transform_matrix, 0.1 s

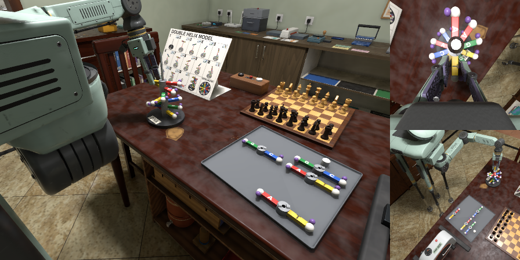R 693 239 174, 7 -24 -97, -95 -30 0, 26. Base. Camera 107 -290 461, 72 42 -56, 51 -86 1
matrix: 0.295 -0.953 0.073 0.693 -0.922 -0.304 -0.239 0.239 0.250 0.003 -0.968 0.174; gripper: 0.026
base: 0.000 0.000 0.000

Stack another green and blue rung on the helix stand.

matrix: 0.291 -0.954 0.072 0.691 -0.924 -0.300 -0.239 0.241 0.250 0.003 -0.968 0.181
